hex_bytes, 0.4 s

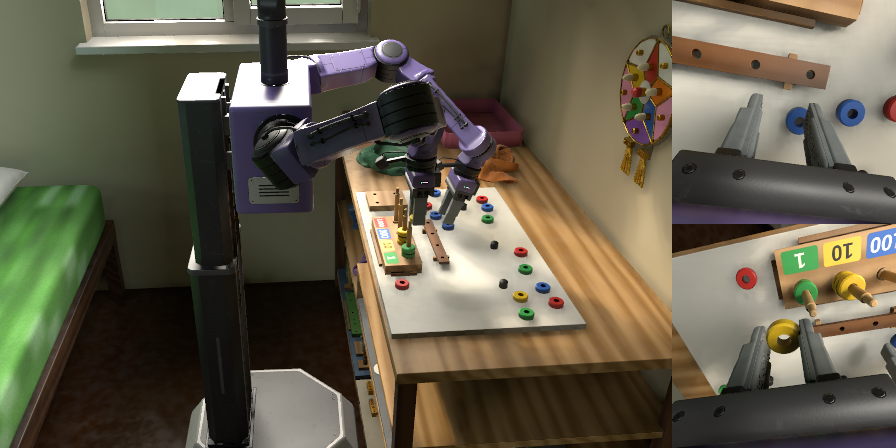R 191 747 1400, 0 100 -1, -8 1 100, 31. L 296 850 1600, -30 95 -3, -8 0 100, 43. Base. Camera 920, 0 48 88, 100 0 0

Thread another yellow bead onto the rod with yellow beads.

858B3E848800800800FF876E8C38098078518018BC800800800
